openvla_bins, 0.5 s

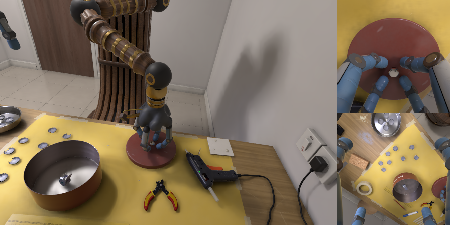R -502 -192 468, -13 80 58, 99 15 1, 195, tips 0 -110 179, 109 0 179, 0 109 179, -109 0 179. L -66 116 727, -12 81 58, -92 -31 24, 41, tips 0 30 178, 29 0 179, 0 -30 179, -29 0 179. Camera 559, 13 -81 -58

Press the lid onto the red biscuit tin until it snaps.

128 128 128 128 128 128 255 128 128 128 128 128 128 128 128 128 128 128 128 128 128 128 128 128 128 38 128 123 128 122 128 128 128 134 129 133 128 128
